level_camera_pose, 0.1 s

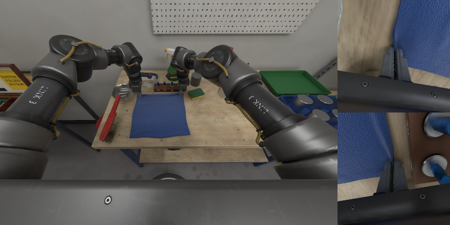R 80 547 552, 0 100 0, -5 0 100, 4. L -192 546 538, 0 100 0, 5 0 -100, 3. Base. Head 0 54. Camera 1462, 0 81 58, 100 0 0
R520637388500600500495500600004 L452637385500600500505500400003 B500500500 E500500

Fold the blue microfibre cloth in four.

R520634388501600500495500600000 L452634384500600500505500400000 E501500
